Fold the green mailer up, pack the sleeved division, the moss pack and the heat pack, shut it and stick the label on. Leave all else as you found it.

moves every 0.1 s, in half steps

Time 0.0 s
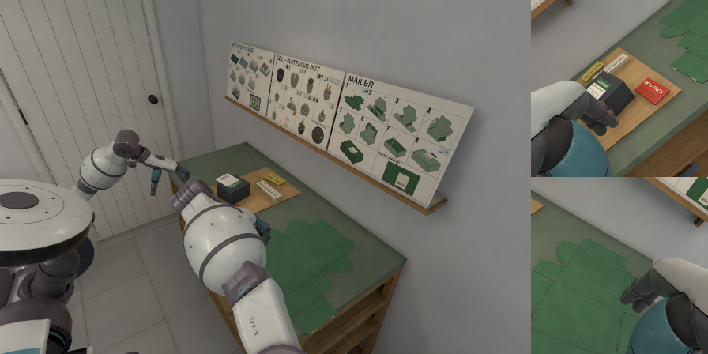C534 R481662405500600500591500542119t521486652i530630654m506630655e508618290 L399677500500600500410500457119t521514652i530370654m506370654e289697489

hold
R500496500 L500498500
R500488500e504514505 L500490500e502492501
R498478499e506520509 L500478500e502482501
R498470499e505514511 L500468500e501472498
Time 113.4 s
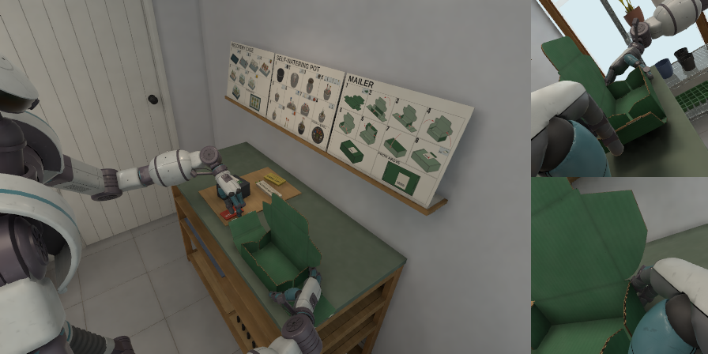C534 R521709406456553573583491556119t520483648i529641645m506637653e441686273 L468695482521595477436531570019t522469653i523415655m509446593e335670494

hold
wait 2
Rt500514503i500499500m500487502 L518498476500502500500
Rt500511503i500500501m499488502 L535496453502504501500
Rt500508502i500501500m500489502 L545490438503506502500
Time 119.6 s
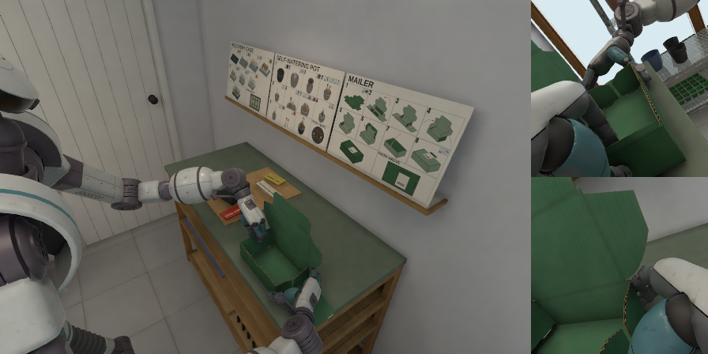C534 R521709406456553573583492556119t520480648i529644644m506637653e441686273 L490704451513598484438520576000t522452652i523419654m509446585e360675484

Rt499506501i501500500m500491501 L502508497512500510500t501487496i501511497m500500499
L502510497516500513500t501486496i502512497m500500499
Lt501485495i502514496m500499498
L500506500500500500500t501485495
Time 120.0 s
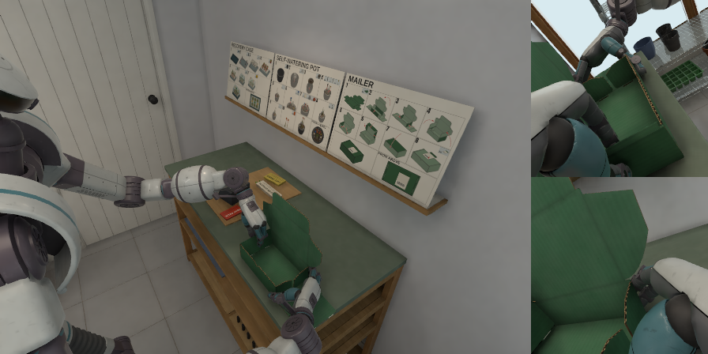C534 R521709406457553573583491555119t519480647i530645644m506637653e440686273 L490705451508599492437511577000t522451652i523420653m509445583e363673486

L499502502490500494500t501484494i502515496
L498498503485500490500t502483494i503516496m500500499
L499496502488500490500t502482494i503517495
L499496502493500493500t502481493i503519494m500500499
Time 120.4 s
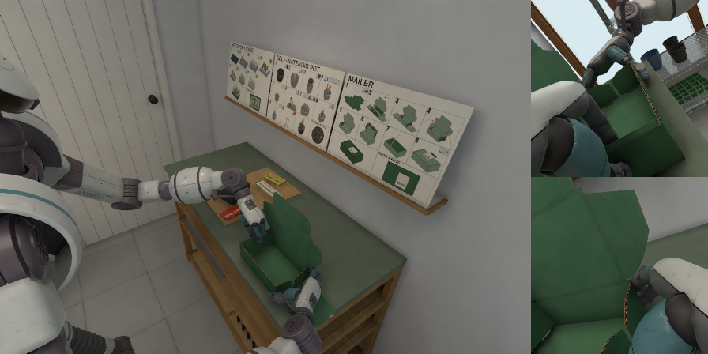C534 R521709406456553573583492555119t519480647i530645644m505636653e440686273 L490704451514598484438521576000t522450652i524419654m509445582e360675485

hold
L500498500498500499500t502480492i503521493m500500499
Lt502479492i503522493m500500499
Lt503478491i504523492
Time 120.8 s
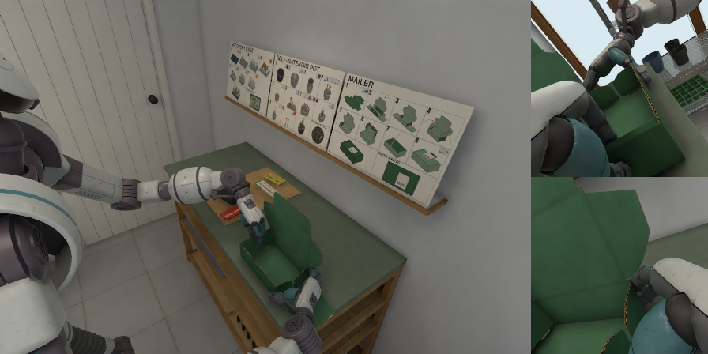C534 R521709406456553573583492556119t520480647i530645644m505636653e441686273 L490704451514598483438522575000t522449652i523420654m509445581e359676485

hold
Lt503477490i504525491m500500499
L501506498502500501500t503479491i504524492m500499498
L504518498507500507500t502481493i503521493
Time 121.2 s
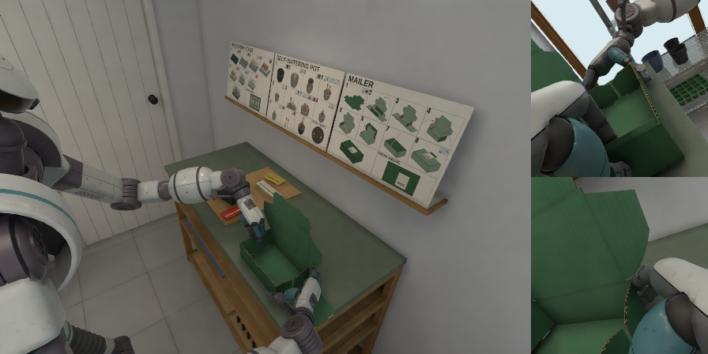C534 R521709406456553573583492556119t519480647i530645644m505636653e441686273 L490705451514598484438521576000t522449652i523420654m509444580e359676485

L505526496514500511500t502483494i503519494
Rt502506502i500499500 L506532494516500513500t501485494i502518494
L506540494516500513500t501484494i502516495m500500499
L504546493515500514500t501485494i502514496
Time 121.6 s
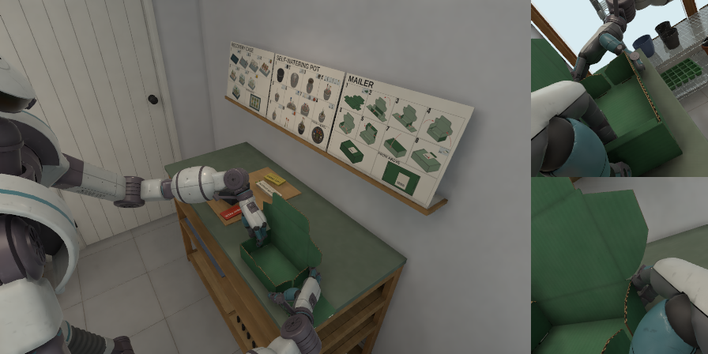C534 R521709406457553573583491555119t519480647i530644643m505637652e441686273 L490706451507600495437509577000t522450652i524426652m509443577e364673486

L503548495513500513500i502510497
L502548497509500513500t501485495i501508498
L501546498
hold
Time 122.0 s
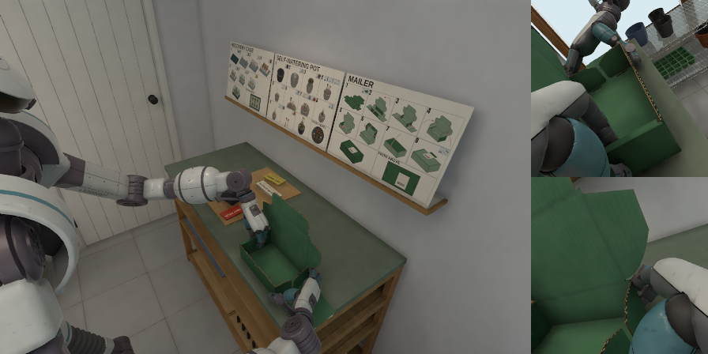C534 R521709405457553573583491555119t519480647i530644643m505637652e440686273 L491707450503600500437501577000t521452652i524428652m509443575e367672486

Lt502484494i501506498
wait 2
Rt501503501m501495501 L497534501t501491497i500503499m500500502
Rt500501500m500499500 L497526498496498502500t500499500i500501500m500500501
Rt500499500i500501500m500501500 L495516497494498501500t500501500i500499500
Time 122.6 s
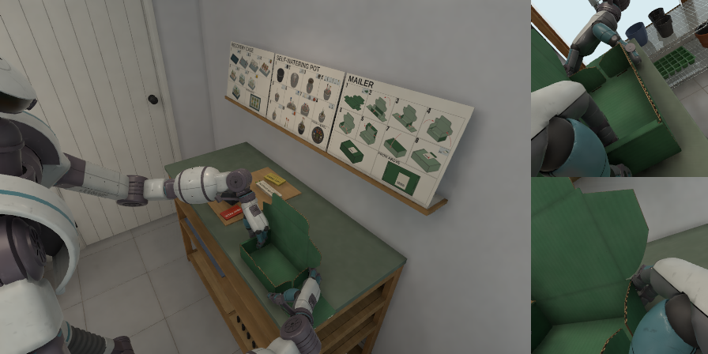C534 R521709405457553573583491555119t519480647i530644643m506638652e440687272 L491707450503600500436502577000t521453652i524428652m509443574e367672486

R503498502t500499499i500501499m500501499 L495506497493500500500
R513492491t499499499i500502498m500501499 L494492498494500498500t501499499i500498500
R520484480498500503500t496499499i500502498m500501499 L494476498493500496500t501499499
R527474465494500501500t502495498i500505496m500505497 L494458501493500496500t501504500i499494501m500501502
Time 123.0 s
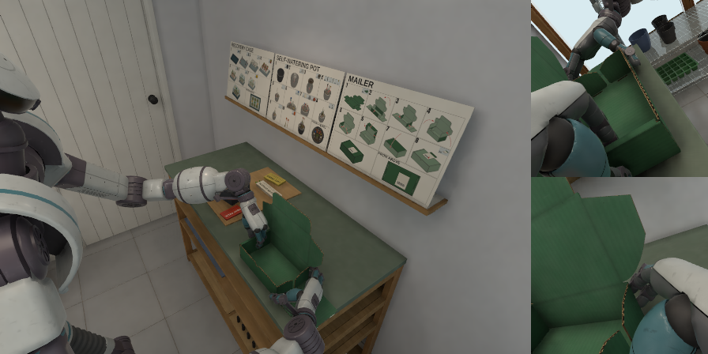C534 R523707404456553573583493556119t518479646i530646642m506639651e442685271 L490705450505600496436506577000t521454652i524425652m509443575e365673486

R529466459490498501500t504490496i500509493m500509493 L497448501492500495500t501515501i498486502m500501507
R536456452485498497500t501490495i500509492m500512489 L503446495495498497500t500519501i497482502m500504510
R541448448482498495500t499493497i500506496m500508492 L511448486497494501500t500518501i498483502m500503510
R538450448481492493500t500495497i500502499 L527456470504490505500t500514500i499486500m499501509
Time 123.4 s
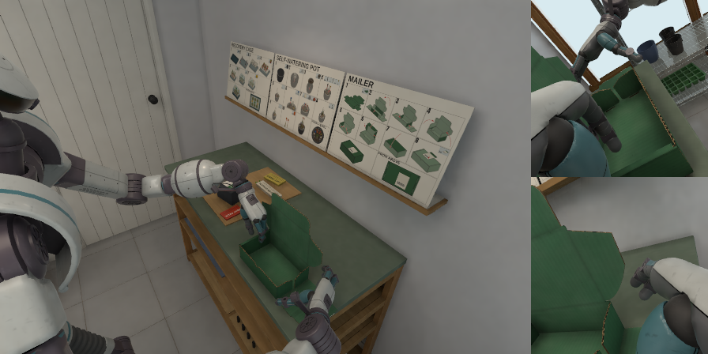C534 R530698395456560567582496557119t519468641i530656634m506651641e450677264 L491694449507599492435510575025t521472653i522407654m509447585e366671488

R531460456482486491500t502497498i500499501 L538470456511488509500t500511500i500489500m499498507
R525474469485478490500i500497502 L538484453512490510500
R521484478488470490500i500497503 L530492465509494508500i500498500
R518490483488466490500i500497503 L515500481504498505500i500501500m500500501
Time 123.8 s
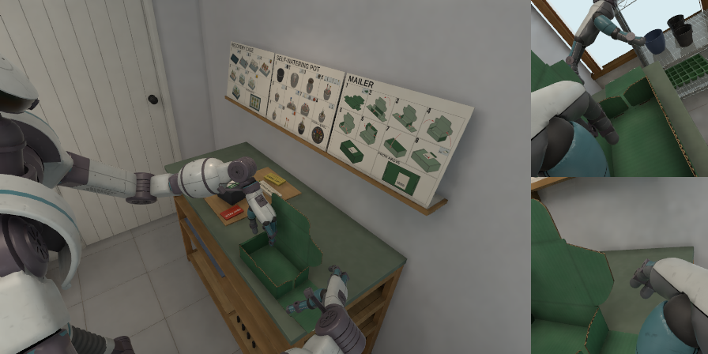C534 R535692387452570554573497568119t521464639i530654636m506652640e460669261 L498689441501600500430501571041t521483653i522397654m508445592e377669485

R516490486488466490500i500497503 Li500502500
R514488485489470491500t500499500 L499502502i500503500
R511488486491472492500 Li500503500
R509494489493478493500t501500500
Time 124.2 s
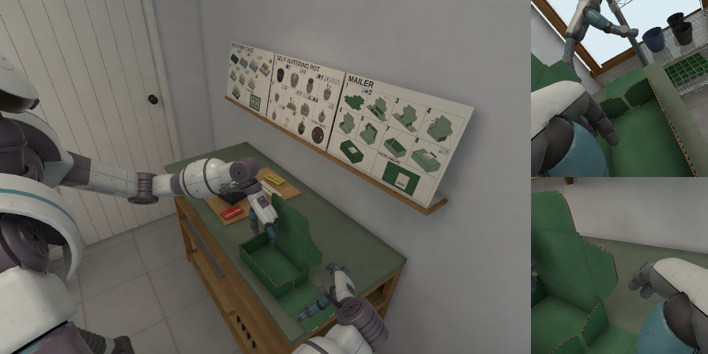C534 R538690383448577537556498583119t521464639i530651639m506652640e469663265 L498689440500600500430500571040t521483653i522400654m508446593e378669485

R507498493494486494500t500501500
hold
R501500498498498499500
hold
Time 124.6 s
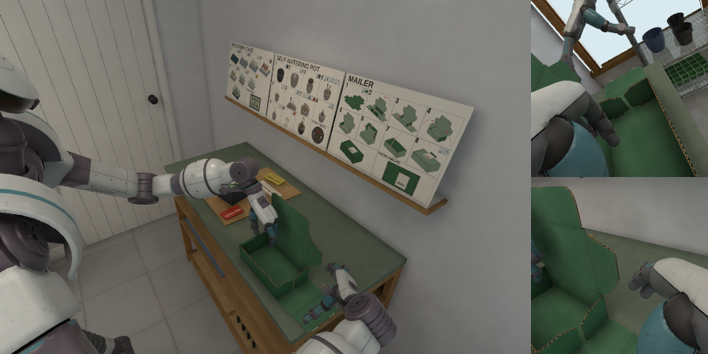C534 R539690382448579532551499586119t521465639i530651639m506652640e472662266 L498689440500600500430500571040t521483653i522401654m508446593e378669485

hold
hold
Rt500502502i499497503m500491502
Rt503507506i496491508m500455503
Rt499515510i493484511m501419481
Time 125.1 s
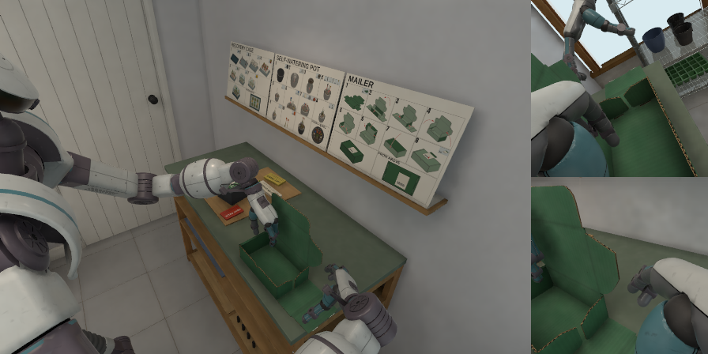C534 R539690382447579532551499586119t522469643i527646644m505621644e472662266 L498689440500600500430500571040t521483653i522401654m508446593e378669485

Rt499518510i494482510m502421459
Rt502514507m503451454
Rt500508503i498493503
Rt500503501m501496489
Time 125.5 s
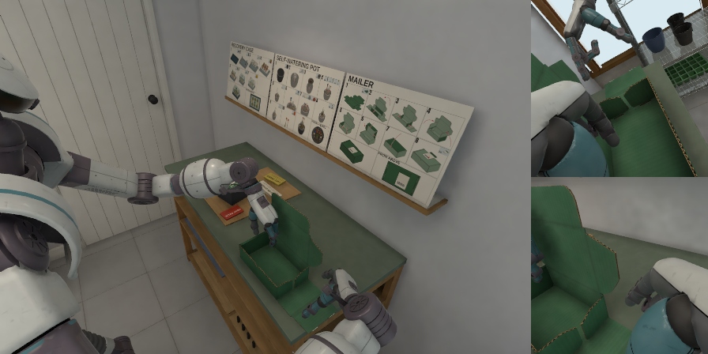C534 R539690382448579532551499586087t522485652i522631652m508555596e472662266 L498690440500600500430500571040t521483653i522401654m508446593e378669485

Rm500499495
R500500500500498500500t500502501i500498501 L502504497500498500500
R505500496499486494500t500505502i500495502 L511522483500496500500
R512502493496472488500t500508502i500492502 L517546470500496500500
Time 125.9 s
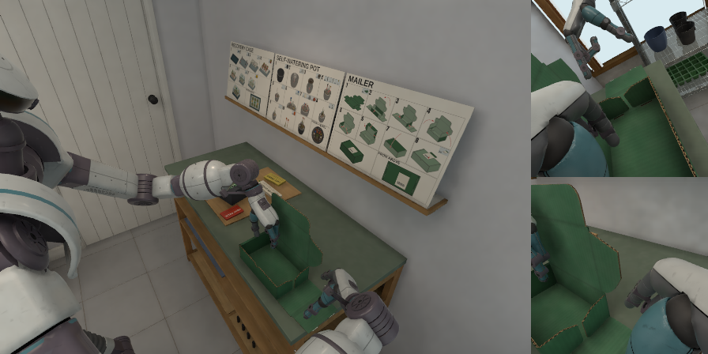C534 R539690381448580528545498589081t522489653i521626654m508555593e473662267 L499692438500600500429500570040t521483653i522401654m508446593e378669484

R517502492495466485500t500510501i500490501 L516566472502496501500
R517502492495464485500t500511500i500491500 L511572483
R514502490495464485500t500510500i500493499 L506570494
R513500491495466485500t500509499i500492499 L501564498
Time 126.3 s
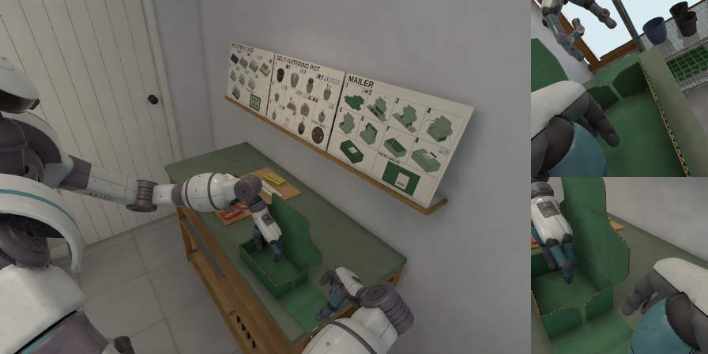C534 R542691379452587513522497598061t522502654i522613655m508555593e480659273 L502706435499600500428499569040t521483653i522401654m508446593e378674479

R510504492498468484500t500510500i500491500 L498554499
R510506492505472484500t500511500i500490500 L500542500
R507508493515478484500t500510500i500495500 L501530498
R504512493522482484500t500503500i500496500 L497530501
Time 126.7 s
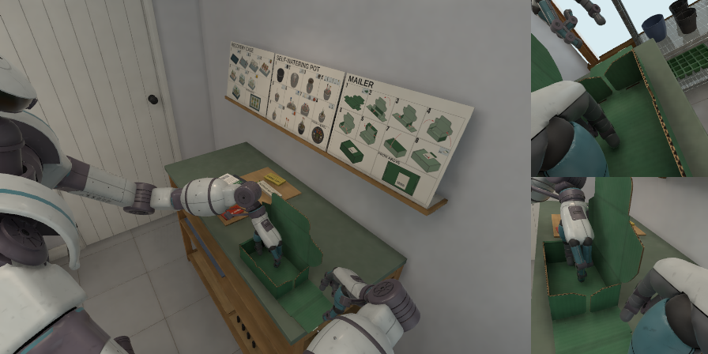C534 R544692377460591511503489599044t522515653i522603655m508555593e482657276 L502711435501600500428500569040t521484653i522402654m508446593e377675477

R503518495528484482500t500503500i500496500 L497532501
R506516499530486483500t499500500i500497500
R507516497531486485500t500505500i501494500m501500497 Li500498501
R507514500531486485500t500501500i500499500m501500500
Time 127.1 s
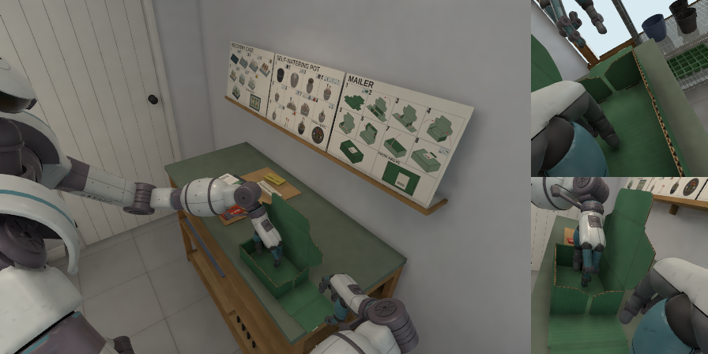C534 R545695377470591527490469594039t521517653i522598655m509555591e477662275 L502711435501600500428501569040t521484653i521402654m508446593e377675477

R506516499532486483500t500502500i500497500 Lt501498500i499497501
R507516497532486483500t500499500i499502500m500500502 Lt501498501
R507518497531486485500 L499532502i500496501
R507522500530486486500 Lt502498501
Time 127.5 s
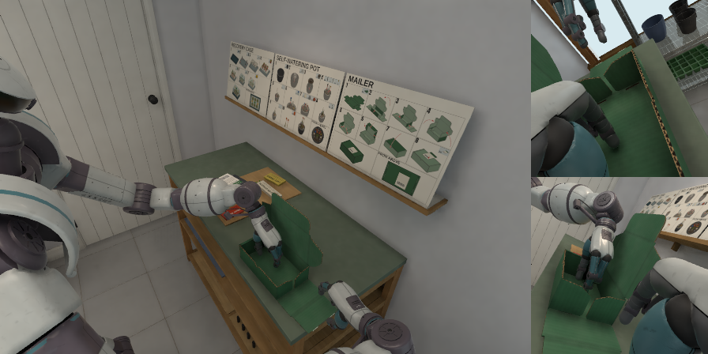C534 R545698377477586545477450583039t522517653i521599655m509555593e473668277 L502711435501600500428501569039t521484653i521402655m508446593e377676477

R506530502528490490500
R502540504523492494500 Li500495501
R501550506517496499500
R500554507515498503500 Lt502498500
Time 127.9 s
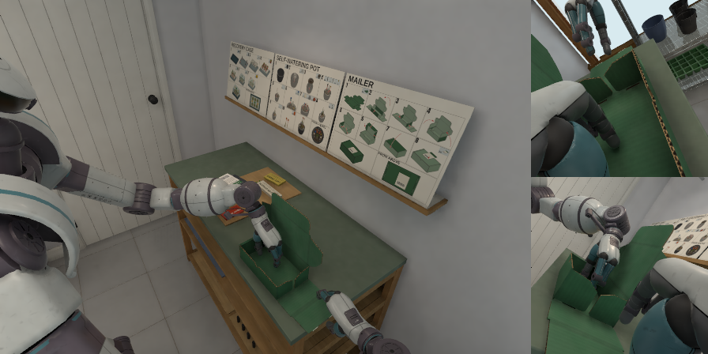C534 R545706378478579558471438573040t522517653i521599655m509555593e469674282 L502711435501600500428501569039t521484654i522402655m508446593e377676477

R500548507509500504500 Li500494500
R502532504505500503500
R503516502 Li499494500
Li499494500
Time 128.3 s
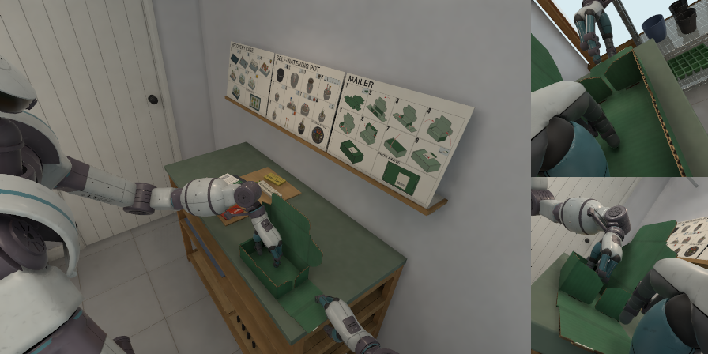C534 R545711378476576561472435571040t522517653i521599655m509555593e468676286 L502711435501600500428501569039t521483653i522402655m508446593e377676477

R503502502500500500500
Li499493500
hold
R498502511 Lt502498500
R490500520
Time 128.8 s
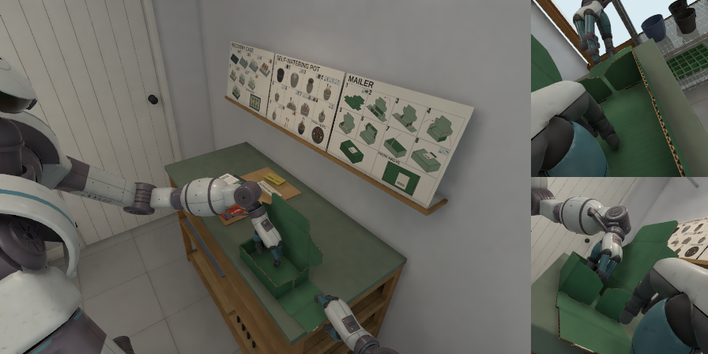C534 R544711379477576561472435570040t522517653i521599655m509555593e468676286 L502711435501600500428500569039t521483653i522402654m508446593e377675477

R488494523
R494488517
R499484509 Li499493500
R498482506t500503500 L500530500
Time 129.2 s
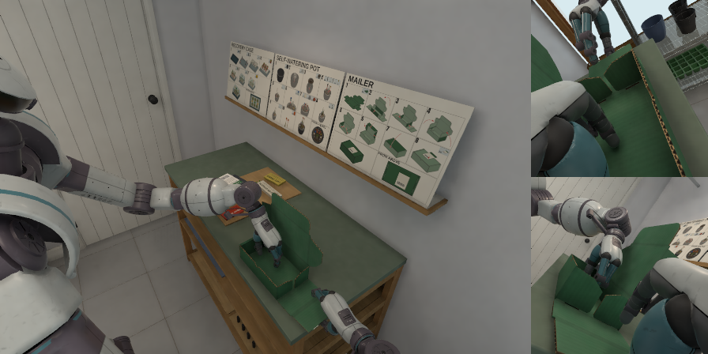C534 R542708382477576561472435571043t521513653i521599655m509555593e467677286 L502711435501600500428500569039t521483653i522402654m508446593e377675477

R495476511
R492468516t501506500e499496490 Li499492501
R488458526e499496490
R482448531t502508500
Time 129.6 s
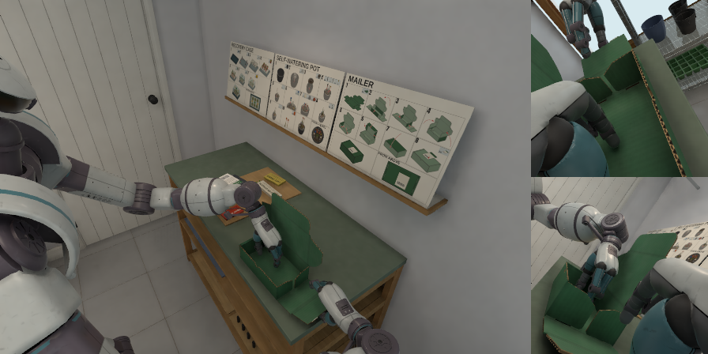C534 R539700385477576560472435571040t521516653i521599655m509555593e467676284 L502711435501600500428501569039t522483653i522402655m508446593e377675477

R476444537t501505500 Lt501498500i498492500
R477442540497500501500 Li498492500
R472446546494498498500
R469450552492496497500t501503499
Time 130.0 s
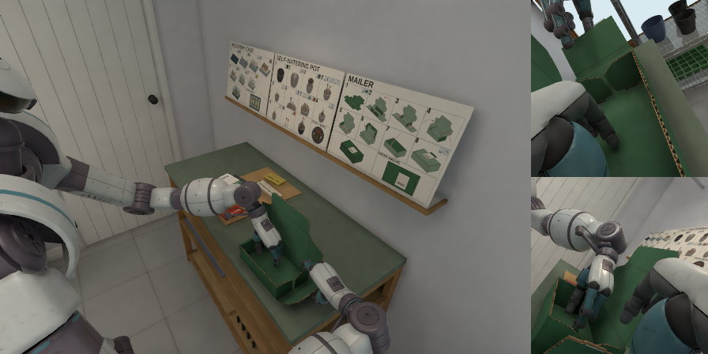C534 R533688393477579558470438573038t521518653i521599655m509555593e467676283 L501711435501600500428501570039t521483653i521402655m508446593e377676477

R463460557491496496500t501502499 Li499491500
R462470559489494495500
R461480561487492494500t501501500
R463486557489492495500t501500500
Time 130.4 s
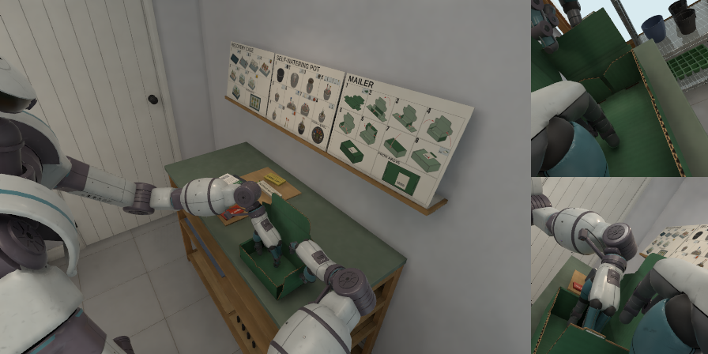C534 R525682405478584549464446576038t522519653i521599655m509555593e470674286 L501711435501600500428501569039t521483653i521401655m508446593e377676477

R471496545492494497500
R483500530496494500500t500500501 Lt502499500
R493502515
Rt500500501
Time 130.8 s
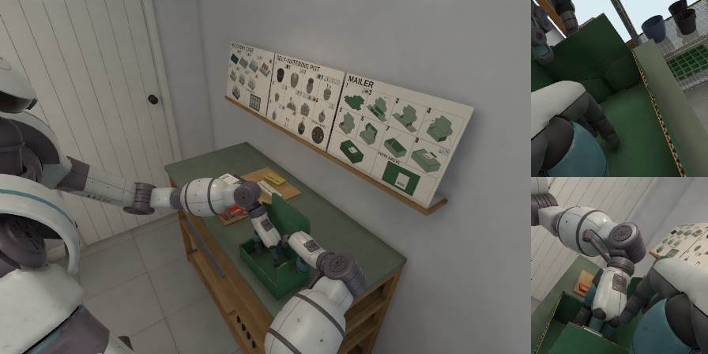C534 R521681410477586546461449577039t522517654i521599655m509555593e472674290 L502711435501600500428501570039t521483653i522401655m508446593e377676477

R504504500500500500500 Lt502500501i498491500
Lt503500501
Rt500500499
R514502490497500501500i500497500e508490488
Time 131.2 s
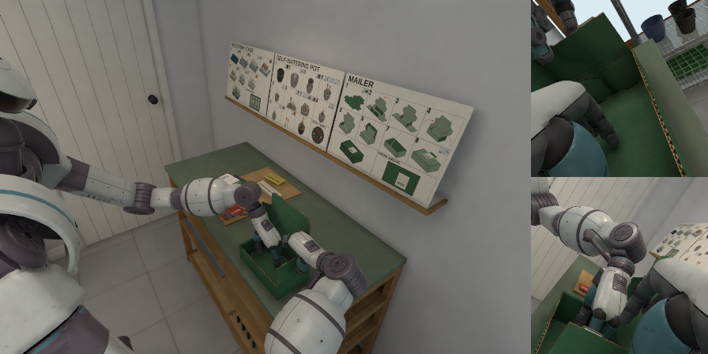C534 R521681410478586546461449577039t522517653i521599655m509555593e472674289 L502711435501600500428501570040t522483653i521400655m508446593e377675477

R535494461492500497500i500494500
R556486431489500495500i501491500
R562490414485498493500i501489500
R560498410483498494500t500503500i500499499
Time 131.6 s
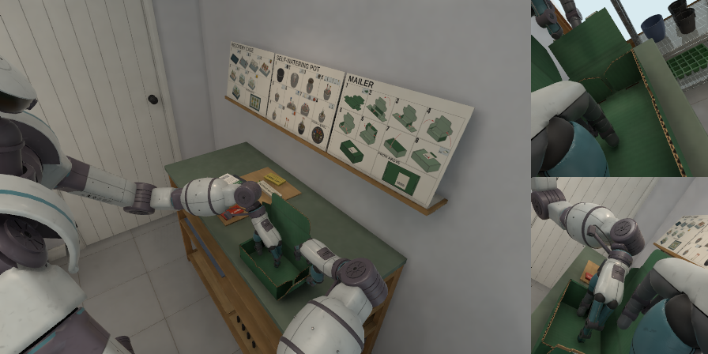C534 R531679395481590538459457580034t521517653i522589655m509555593e477668283 L502711435501600500428500570040t522483653i521400655m508446593e377675477

R558504409481498493500t500509500i500496499m500500497 Li499493500
R556512413484496492500t501512500i501494499m500499496
R555526419485496493500t500500501i500502501m500500501
R549542432491498496500t500499501i500501501
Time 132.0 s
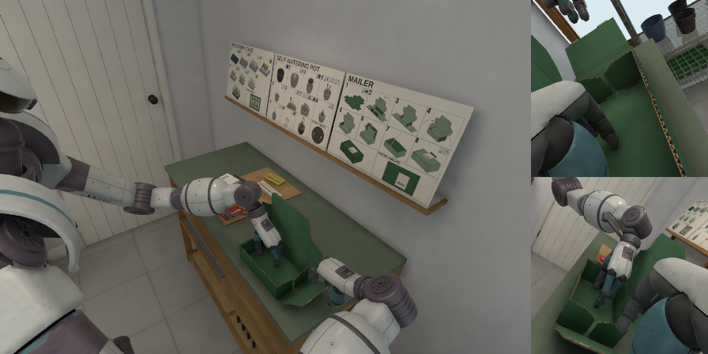C534 R542682377485595529455468583026t522524653i522588655m509554592e480660276 L502711435501600500428500570040t522483653i521400655m508446593e377675477

R535558453t500501500i500499500 Lt503501500
R521566475t500506500i500496500
R510558492t500507500 Li500494500
R504540500t500503500i500499500m500500499
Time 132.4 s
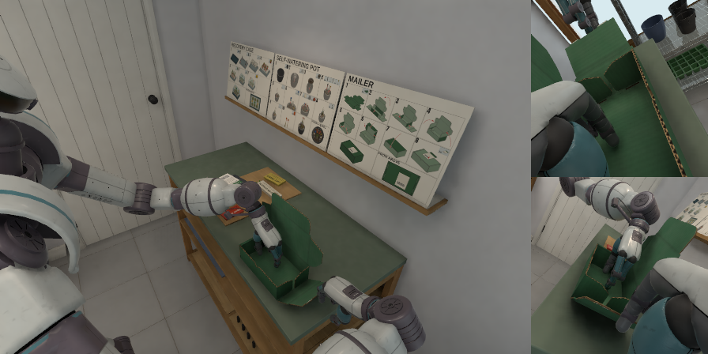C534 R545693372485595528455468584021t522529654i522586655m509555593e479661275 L502711435501600500428501570040t522483653i521400654m508446593e377676477

R502522504t500506499i501494499m500500497
Rt500501500i500499500m499500500
R503502502498500499500i500501500m500500501
hold
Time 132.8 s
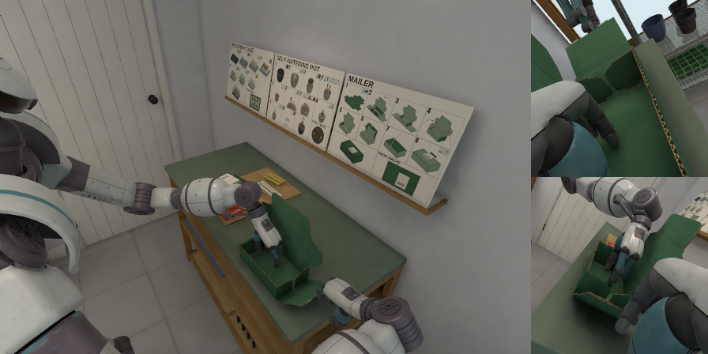C534 R545694373486595527455469584018t522531653i523584655m509554593e478662275 L502711435501600500428501569040t522483653i522400654m508446593e377675477

hold
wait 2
R506506502 Li499495501
R506508502
hold
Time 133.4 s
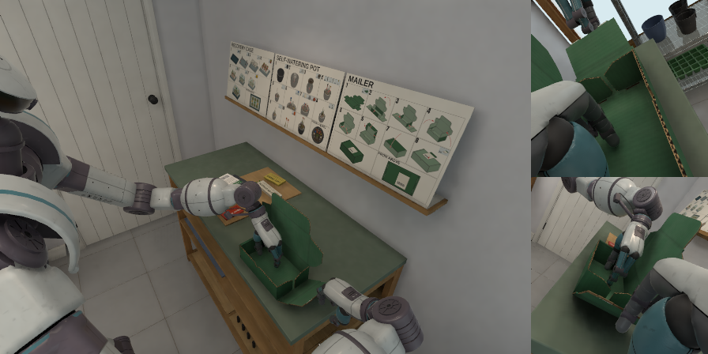C534 R545695373486595527455469584019t522530654i523585654m509555593e479661275 L502711435501600500428501569040t522484653i521401655m508446593e377676477

R504504500 Lt503500501
hold
hold
R491498518502496504500
R474490540507492507500
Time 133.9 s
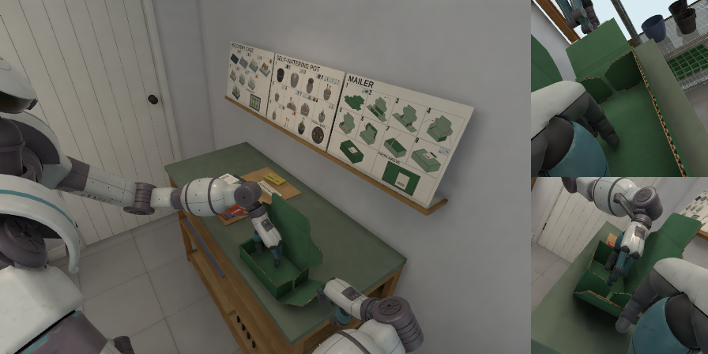C534 R545694373485595528455469583019t522530654i523585654m509555593e479662276 L502711435501600500428501570040t522484654i521401655m508446593e377675477

R462480559
R457476563497496501500 Li499494500
R454480568489498495500i499505502e507500512
R455480571487498491500i499504501
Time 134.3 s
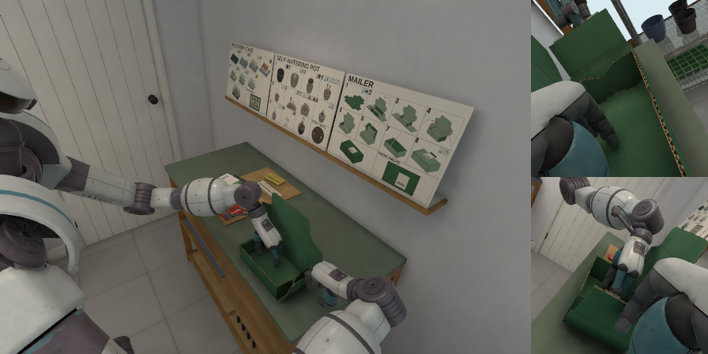C534 R536689385483595527452468582019t522530654i523585655m509555593e479663280 L502711435501600500428501569040t522484654i521401655m508446593e377676477

R457480567485500490500
R456488564484500492500 Lt503500500
R459498559484500492500
R464510555485500490500
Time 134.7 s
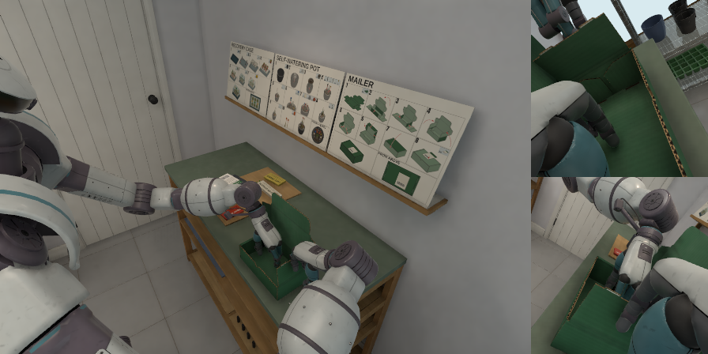C534 R527686397490598516450481585019t522530654i522586655m509555593e482663285 L502711435501600500428501570040t522483653i521401655m508446593e377675477

R471524548488500492500i500501500 Li499495499
R477536540492498495500i500501500
R485548526498498499500i500504501
R493552515505498503500i499505501
